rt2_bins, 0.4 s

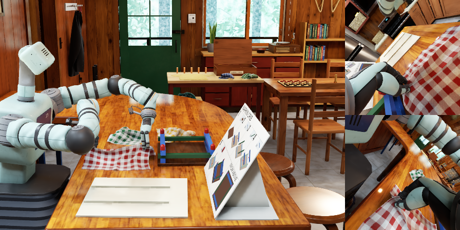R 319 10 1066, 0 0 -100, 4 100 0, 0, tips 12 31 106, 19 42 105, 2 41 106. L 535 1 1067, 0 1 -100, -3 100 1, 0, tips 12 -31 105, 17 -43 106, 2 -42 105. Base. Camera 695 -1695 1626, -3 97 -24, 100 3 0

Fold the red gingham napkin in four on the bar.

0 126 135 157 128 128 130 255 128 128 128 128 128 128 128 128 128 127 137 158 128 128 128 255 128 128 128 128 128 128 128 128 128 128 128 128
